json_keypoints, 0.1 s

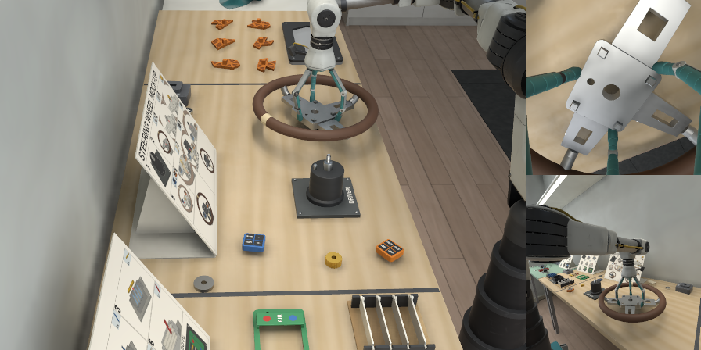R 380 -565 57, 0 0 -100, -87 -49 0, 106, tips 0 -52 199, 55 31 200, -55 31 200. Base. Camera 674 1003 957, -8 -81 -58, -100 8 2
{"arm": {"points": [379.7, -564.6, 177.2, 435.0, -533.9, 57.4, 325.1, -595.6, 57.1], "thumb": [0.0, -52.1, 198.8], "index": [55.4, 31.0, 199.7], "middle": [-54.7, 30.6, 199.5]}, "base": [0.0, 0.0, 0.000]}

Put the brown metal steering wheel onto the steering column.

{"arm": {"points": [375.6, -521.2, 217.9, 425.8, -497.0, 97.9, 325.7, -545.4, 97.8], "thumb": [0.0, -15.8, 192.0], "index": [-0.4, 1.4, 187.6], "middle": [1.4, -0.2, 186.7]}, "base": [-0.1, 0.0, 0.000]}
